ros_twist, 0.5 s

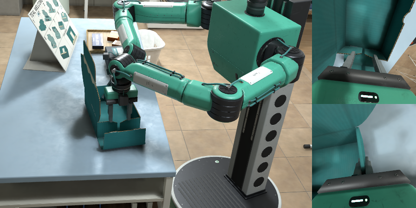R 621 -146 33, 55 -8 -83, -16 -99 -1, 9. L 657 86 81, 0 0 -100, -99 16 -1, 55. Camera 1211 1298 993, -42 -73 -54, -89 45 8

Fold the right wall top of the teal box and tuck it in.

right_twist: {linear: {x: -0.002, y: -0.001, z: -0.037}, angular: {x: -0.01, y: 0.00, z: 0.00}}
right_gripper: {position: 0.008}
left_twist: {linear: {x: 0.000, y: -0.001, z: 0.000}, angular: {x: 0.00, y: 0.00, z: 0.00}}
left_gripper: {position: 0.057}
